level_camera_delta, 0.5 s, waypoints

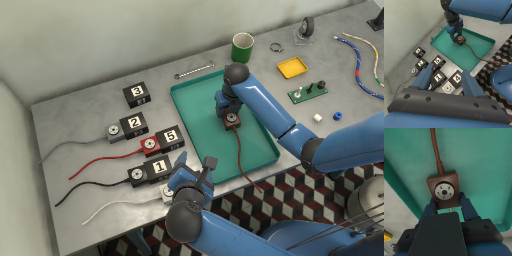R 121 1005 611, -2 100 7, -96 0 -28, 55. L 2 775 310, 8 66 75, 77 44 -46, 68. Camera 1033, 0 88 48, 100 0 0

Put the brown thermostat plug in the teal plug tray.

R500499500500500500515 L500500500
